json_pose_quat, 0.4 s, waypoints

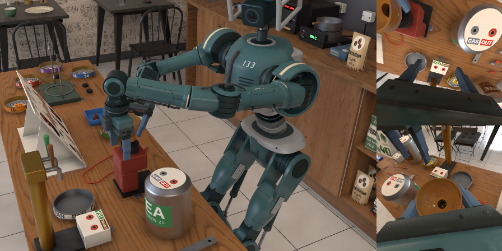R 553 6 237, 62 53 -58, 64 -77 -1, 82. L 622 136 258, 1 -1 -100, -6 100 -1, 82. Base. Camera 961 1170 934, -42 -77 -49, -88 47 1
{"right": {"position": [0.553, 0.006, 0.237], "rotation": [0.161, -0.835, -0.302, -0.431], "gripper": 0.082}, "left": {"position": [0.622, 0.136, 0.258], "rotation": [0.003, -0.031, 1.000, -0.003], "gripper": 0.082}, "base": [0.000, 0.000, 0.000]}

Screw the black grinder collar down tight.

{"right": {"position": [0.553, 0.007, 0.233], "gripper": 0.074}}
